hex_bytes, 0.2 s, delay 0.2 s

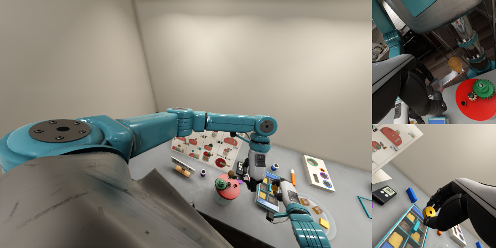R 418 619 196, 17 90 40, 34 -44 83, 20, tips 13 28 125, 24 63 126, 6 63 125. L 235 493 190, 0 100 0, 7 0 100, 17, tips 17 -24 107, 17 -68 108, 6 -45 63. Base. Head 42 45. Camera 762, 0 71 71, 100 0 0

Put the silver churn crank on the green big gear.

800800800800800800F2A800800800800800800800800800800800800800800800FAD8008008008008008008008008007828E6827800800
